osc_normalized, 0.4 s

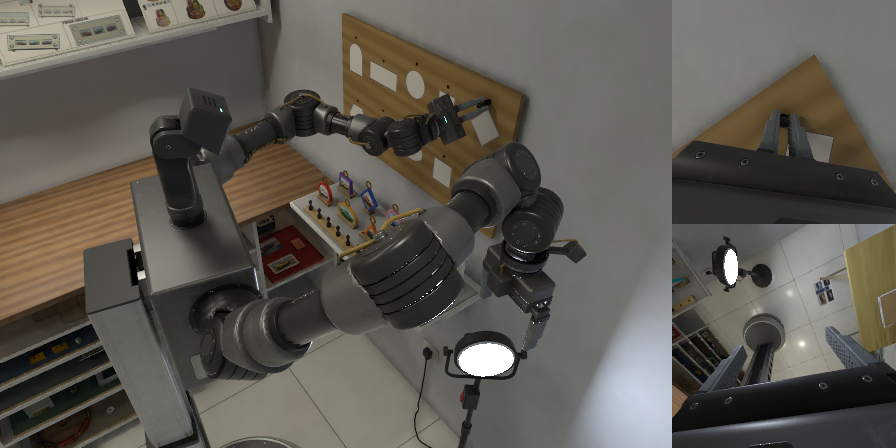R 497 -384 521, 0 0 -100, 0 -100 0, 110. L 789 151 599, 98 -3 21, 14 -67 -73, 13. Base. Camera 31 -828 1209, 27 72 -63, 93 -37 -3

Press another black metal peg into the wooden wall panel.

[0.025, 0.007, -0.008, -0.001, 0.006, 0.000, -1.00, -0.030, 0.005, 0.019, -0.001, -0.015, -0.006, 1.00, 0.000, 0.000, 0.000]
